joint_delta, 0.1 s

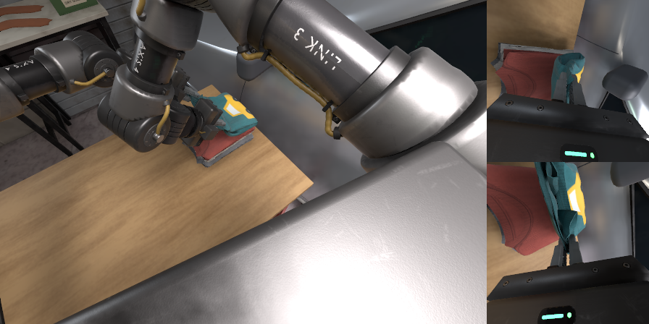R joints 113 -20 -138 104 -75 7 7, 499 -135 154, 33 -59 -73, 15 -73 66, 7. L joints 89 5 -105 70 -34 9 -6, 633 -107 155, 17 -63 -75, 16 -74 66, 7. Torso joints 754. Base. Head -25 60. Camera 111 -28 633, 45 -21 -87, -42 -91 0

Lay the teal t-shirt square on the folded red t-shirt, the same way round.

R473493510480478490498498 L490515495514509492492498 B500500500
